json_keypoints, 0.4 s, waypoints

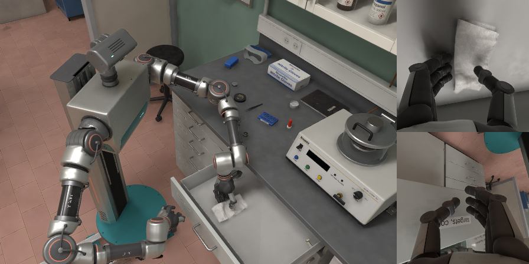R 391 -220 777, -1 73 -68, -100 -2 0, 10, tips 0 -15 145, 23 13 146, 0 13 146, -23 13 146. L 587 -77 761, 17 -13 -98, 76 -61 22, 42, tips 0 31 145, 23 -28 147, 0 -29 147, -23 -28 147. Base. Camera 728 -940 2056, -22 68 -70, 95 31 1
{"right": {"points": [392.4, -307.6, 858.7, 405.8, -219.6, 776.9, 375.8, -220.2, 776.8], "thumb": [0.0, -14.7, 144.6], "index": [23.0, 13.0, 146.5], "middle": [0.0, 13.0, 146.5], "ring": [-23.0, 13.0, 146.5]}, "left": {"points": [566.7, -60.6, 878.5, 610.9, -95.5, 768.1, 563.5, -57.5, 754.6], "thumb": [0.0, 31.0, 145.0], "index": [23.0, -28.0, 146.7], "middle": [0.0, -29.0, 146.7], "ring": [-23.0, -28.3, 146.7]}, "base": [0.0, 0.0, 0.000]}

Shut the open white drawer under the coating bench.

{"right": {"points": [392.3, -307.6, 859.0, 405.7, -219.4, 777.3, 375.8, -220.1, 777.1], "thumb": [0.0, -14.2, 144.4], "index": [23.0, 13.1, 146.4], "middle": [0.0, 13.1, 146.4], "ring": [-23.0, 13.1, 146.4]}, "left": {"points": [584.4, -74.4, 889.8, 607.5, -92.8, 769.1, 557.4, -52.6, 770.5], "thumb": [0.0, 32.1, 144.3], "index": [23.0, -30.0, 147.0], "middle": [0.0, -29.5, 146.4], "ring": [-23.0, -29.7, 146.9]}, "base": [-0.1, 0.0, 0.000]}
